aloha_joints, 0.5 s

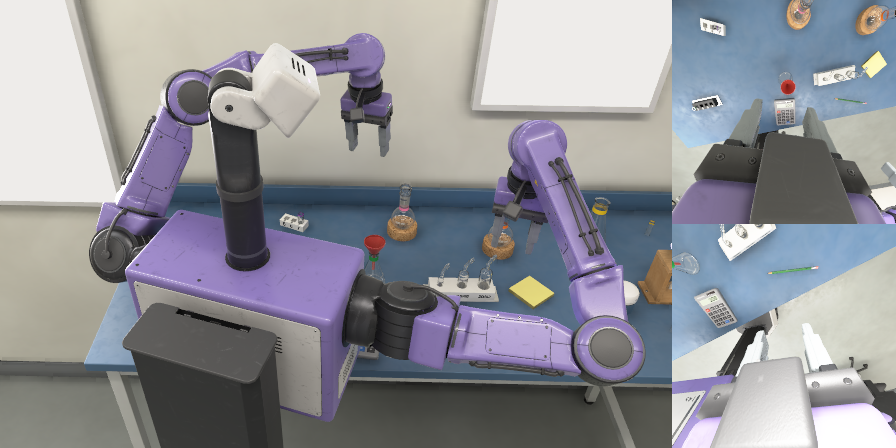R joints 75 92 141 122 4 -163 109, 337 -390 329, 2 0 -100, 1 -100 0, 50. L joints 144 -7 52 63 4 -98 74, 505 -66 373, 10 -6 -99, -9 -99 5, 60. Torso joints 780. Base. Camera -581 -350 1047, 75 24 -62, 32 -95 1
[2.508, -0.117, 0.900, 1.103, 0.070, -1.714, 1.284, 0.64, 1.302, 1.607, 2.458, 2.132, 0.071, -2.848, 1.896, 0.53, 0.780, 0.000, 0.000, 0.000]

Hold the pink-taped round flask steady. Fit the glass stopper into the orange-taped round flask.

[2.455, 0.045, 0.875, 1.416, -0.384, -1.059, 0.922, 0.64, 1.579, 1.203, 2.074, 1.972, -0.412, -2.554, 1.781, 0.53, 0.780, 0.000, 0.000, -0.001]
